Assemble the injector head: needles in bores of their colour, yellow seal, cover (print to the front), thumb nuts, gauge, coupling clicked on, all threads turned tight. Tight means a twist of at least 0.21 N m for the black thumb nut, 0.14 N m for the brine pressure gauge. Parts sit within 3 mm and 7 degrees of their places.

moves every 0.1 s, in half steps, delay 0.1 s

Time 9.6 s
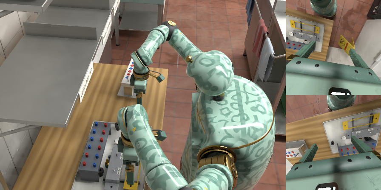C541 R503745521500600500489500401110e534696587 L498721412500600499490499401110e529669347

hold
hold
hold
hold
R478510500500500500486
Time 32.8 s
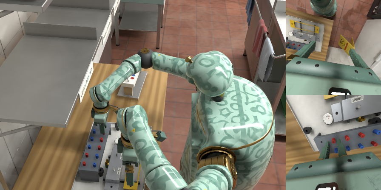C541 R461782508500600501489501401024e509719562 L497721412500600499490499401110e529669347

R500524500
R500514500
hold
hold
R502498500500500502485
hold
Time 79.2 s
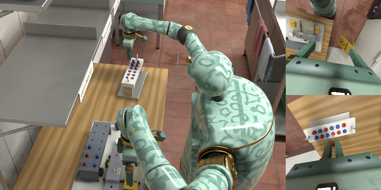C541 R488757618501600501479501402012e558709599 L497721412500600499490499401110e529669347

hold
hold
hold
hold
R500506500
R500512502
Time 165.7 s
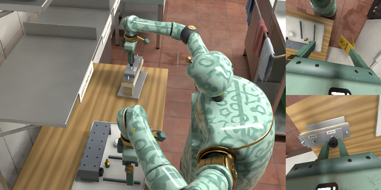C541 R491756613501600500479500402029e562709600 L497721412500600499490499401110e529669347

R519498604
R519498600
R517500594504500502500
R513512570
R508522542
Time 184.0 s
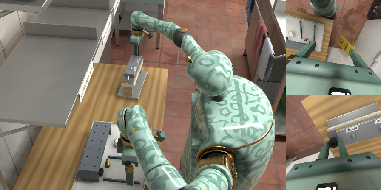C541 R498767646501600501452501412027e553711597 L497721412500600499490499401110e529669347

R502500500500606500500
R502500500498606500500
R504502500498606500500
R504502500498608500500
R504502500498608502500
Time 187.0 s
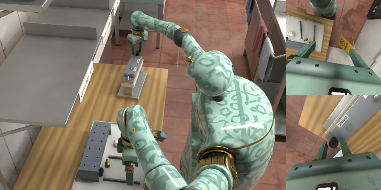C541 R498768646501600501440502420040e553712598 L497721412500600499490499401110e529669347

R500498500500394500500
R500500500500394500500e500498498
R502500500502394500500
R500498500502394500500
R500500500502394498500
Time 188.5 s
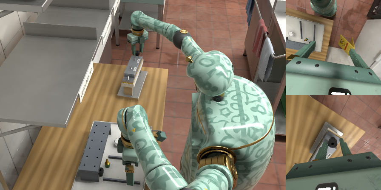C541 R498768646501600501576498565040e553714597 L497721412500600499490499401110e529669347

R500498500502414500500
R500498500500436500500
R500500498500464500500
hold
R502498500
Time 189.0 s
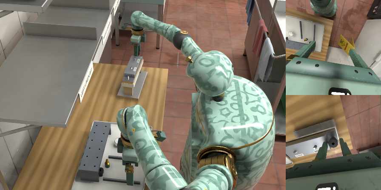C541 R498768646501600501526499597040e553715597 L497721412500600499490499401110e529669347

hold
hold
hold
R500500500500500500476
hold
hold
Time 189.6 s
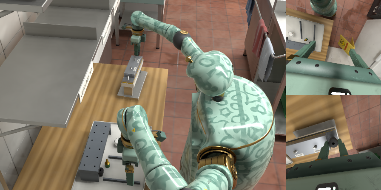C541 R498768646501600501526499597028e553715597 L497721412500600499490499401110e529669347

hold
R502500500500514500500
R502500500500536500500
R502500500500564500500
R502500500498588500500e498492500
R502500502498602500500
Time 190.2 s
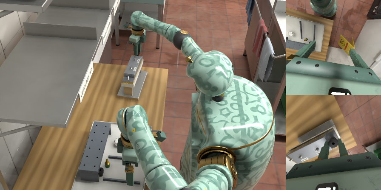C541 R498768645501600501558498581028e553714598 L497721412500600499490499401110e529669347

R502500502498606500500
R502500502500606502500
R502500502500608502500
R502500502498608502500
R504500502498606502500
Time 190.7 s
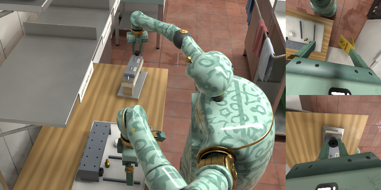C541 R498768645501600502600499505028e553713598 L497721412500600499490499401110e529669347

R504500502500606502500e502492504
R504500502500606502500
R504500502500608502500
R504500502500608500500
R504500502500606500500
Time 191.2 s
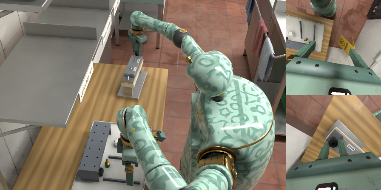C541 R498768646501600501549501413028e553712597 L497721412500600499490499401110e529669347

R506500500500606500500
R506502500498608500500
R506502500498606500500e504492498
R506502500498606500500
R506502500498606500500
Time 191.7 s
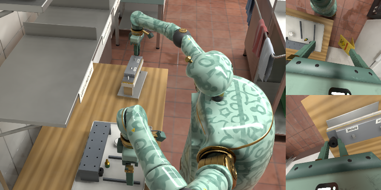C541 R498768646501600501461502408028e553711597 L497721412500600499490499401110e529669347

R504502500498606500500
R504502498498608500500
R504502498498608500500
R504502498498606500500
R504502498498606500500
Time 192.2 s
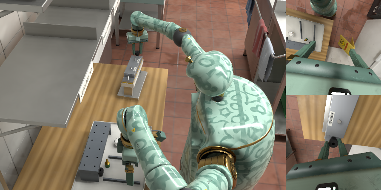C541 R498768646501600502401501484028e553711597 L497721412500600499490499401110e529669347

R504502498498606500500e500494500
R504502500498606500500
R504502500498608500500
R504502500500596500500
R504502500500576500500
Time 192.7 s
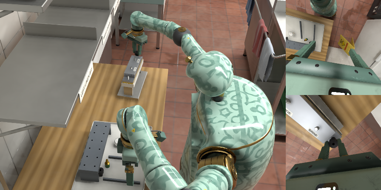C541 R498768646501600501441500581027e552710597 L497721412500600499490499401110e529669347

R504502500500550500500
R504502500500522500500
R504502500500506500513
hold
hold
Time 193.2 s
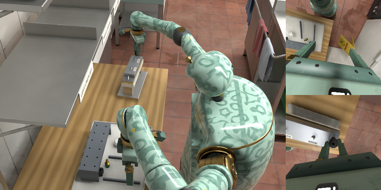C541 R498768646502600502469499595040e553710597 L497721412500600499490499401110e529669347

hold
R500498498500486502500
R500498498500462500500
R500498500500436500500e494496500
R500500500500412500500
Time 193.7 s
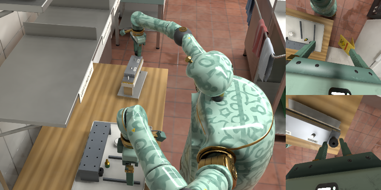C541 R498768646501600501451499587040e553710597 L497721412500600499490499401110e529669347

R500498500500398500500
R502498500502394500500
R502500500502394500500
R502500500500394498500
R502500500500394498500
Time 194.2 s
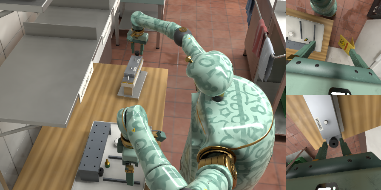C541 R499768646501600501400501509040e553711597 L497721412500600499490499401110e529669347

R500498500502392500500
R500498500502394500500e504498500
R502498500500394500500
R500498500500394500500
R500500500502394500500
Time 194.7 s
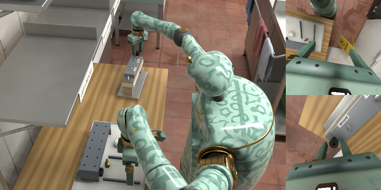C541 R498768646501600501432501427040e553711598 L497721412500600499490499401110e529669347

R500500500502394498500
R502500500502394498500
R500500498500392500500
R502498500500392500500e502498500
R502498500502394500500
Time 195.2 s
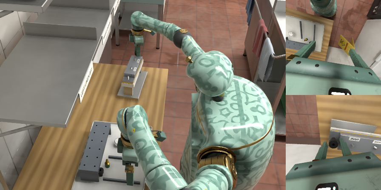C541 R498768646501600501526501403040e553713598 L497721412500600499490499401110e529669347

R500498500502394500500
R500500500502394500500
R500498500502394500500
R502498500500394498500
R502498500500394498500
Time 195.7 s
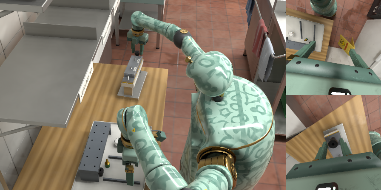C541 R498768646501600501598499480040e553714598 L497721412500600499490499401110e529669347

R500500500502394500500e504498500
R500500500502394502500
R500498500500394500500
R500498500500394498500
R500500500502404500500
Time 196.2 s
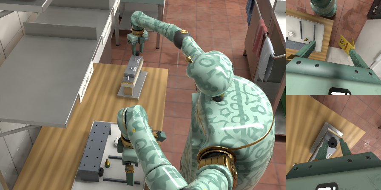C541 R498768646501600501569499572040e552714597 L498721412500600499490499401110e529669347

R500500500502424500500
R502498500500450500500
R500498498500478500500
hold
hold
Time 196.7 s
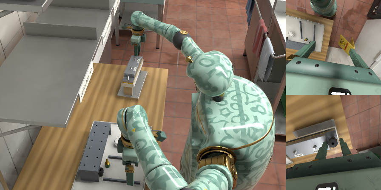C541 R498768646501600501526498597040e553715597 L497721412500600499490499401110e529669347

hold
hold
R502500500500500500476
hold
hold
hold
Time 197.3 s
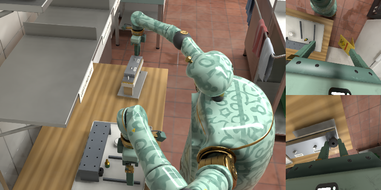C541 R498768645501600501526498597028e553715598 L497721412500600499490499401110e529669347

R500498502500504500500
R500498502500524500500
R500498502500548500500
R502498502500574502500
R502498502500594502500e506492502
R502500502498602502500
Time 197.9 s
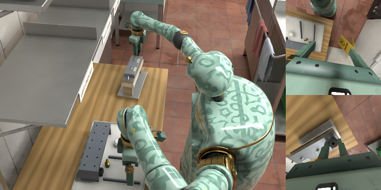C541 R498768645501600501556498583028e553715598 L497721412500600499490499401110e529669347

R502500502498602502500
R502500502498602500500
R502500502498604500500
R502500502500604502500
R504500502500604502500
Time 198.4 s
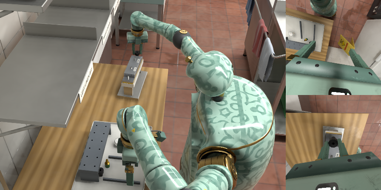C541 R498768645501600501600499493028e553714597 L497721412500600499490499401110e529669347

R504500502500604502500e504490502
R504500502500602502500
R504500502500602502500
R504500502498604500500
R506500502498604500500
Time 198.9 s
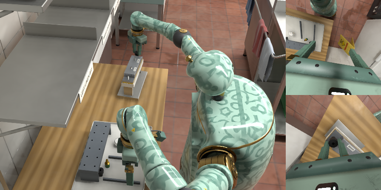C541 R498768645501600501551501414028e552712597 L497721412500600499490499401110e529668347

R506500502500604500500
R506500500500604500500
R506500500498604500500
R506500500498602500500
R506500500498602500500e498492502
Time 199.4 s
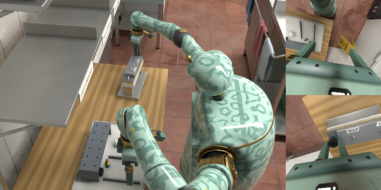C541 R498768646501600501458502409028e553712597 L497721412500600499490499401110e529668347

R506500498498604500500
R506500498498604500500
R504500498498602500500
R504500500498602500500
R504500500498604500500
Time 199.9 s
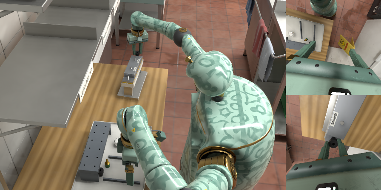C541 R498768646501600502402501482027e553711598 L497721412500600499490499401110e529669347

R504500500498600500500
R504500500498584500500
R504500500498564500500
R504500500500536500500
R504500500500512500513
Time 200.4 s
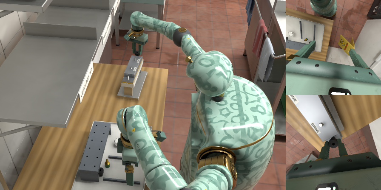C541 R498768646501600501416500554027e552711597 L497721412500600499490499401110e529669347

hold
hold
hold
R500500500500496500500
R500500500500476500500e502494498
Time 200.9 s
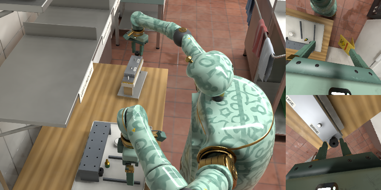C541 R499768646501600501417500556040e553711597 L497721412500600499490499401110e529669347

R500498500500452500500
R502498500500428500500
R502500500500408500500
R500500500500400500500
R500500500502398500500
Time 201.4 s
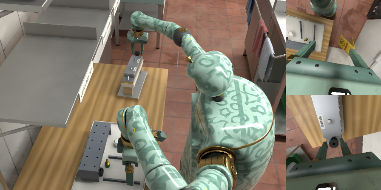C541 R498768646501600501400501497040e552711597 L497721412500600499490499401110e529669347

R500498498502398500500
R502498500500402500500
R502498500500418500500
R500500500502438500500e500496502
R500500500502466500500
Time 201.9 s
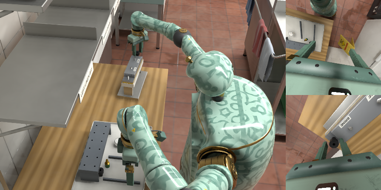C541 R498768646501600501433501425040e553712598 L497721412500600499490499401110e529669347

R502498498500488500500
hold
R500498500
hold
hold
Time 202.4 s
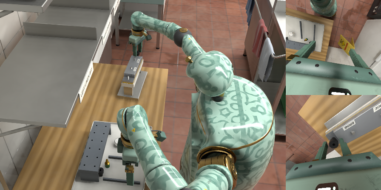C541 R498768646501600501446501416040e553711598 L497721412500600499490499401110e529669347

R500500500
R500500500500500500476
hold
hold
hold
R502498500500504500500
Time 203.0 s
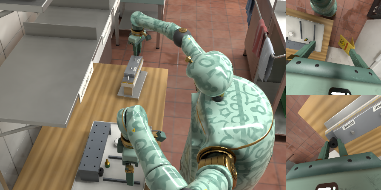C541 R498768646501600501446501416027e553711598 L497721412500600499490499401110e529669347

R500498500500522500500
R500498500500542500500
R502498500500564500500
R502498500500578500500
R502498502500570500500
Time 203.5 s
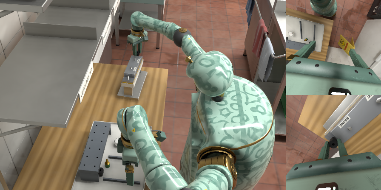C541 R498768646501600501423502436027e553711598 L497721412500600499490499401110e529669347

R502498502500556500500
R502498502500546500500
R502498500498540500500
R502500500498538502500
R502500502500536502500
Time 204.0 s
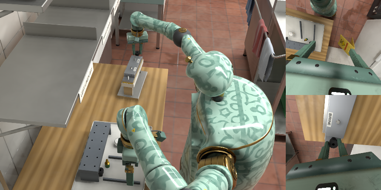C541 R498768645501600501401502487027e553711597 L497721412500600499490499401110e529669347

R502500502500524500500
hold
hold
R502500502500516502500
R502500502500532502500
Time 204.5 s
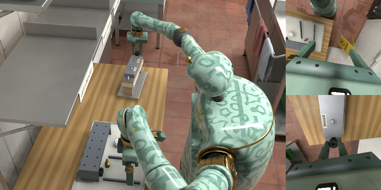C541 R498768645501600501400501503027e552711597 L497721412500600499490499401110e529669347

R502500502500524500500
hold
hold
R502500502500518502500
R502500502500532502500
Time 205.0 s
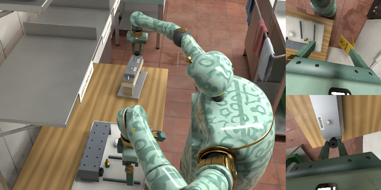C541 R498768645501600501401501517027e552711597 L497721412500600499490499401110e529669347

R502500502500522500500e502494498
R502500502500508502500
hold
hold
R502500502500518500500
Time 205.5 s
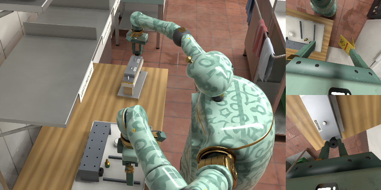C541 R498768646501600501405501533027e552710597 L497721412500600499490499401110e529669347

R502500502500532502500
R502500502500522502500
R504500502500508500500
hold
hold
